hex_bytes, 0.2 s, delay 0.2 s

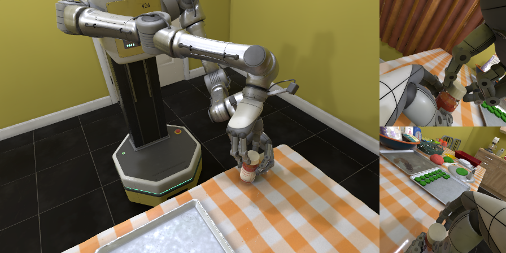R 131 493 485, 15 98 -15, -73 1 -68, 30, tips 14 26 134, 27 74 135, 7 70 135, -11 46 61. L 133 546 488, -45 39 -81, -87 0 49, 35, tips 15 -27 133, 25 -79 136, 7 -78 136, -11 -75 131. Camera 598, -4 62 78, 100 7 0

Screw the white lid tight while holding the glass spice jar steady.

800800800800800800AD97F97EF80480281680180081A803800800800800800800800800800CEB8037F67F48008008008008008007F87F3807
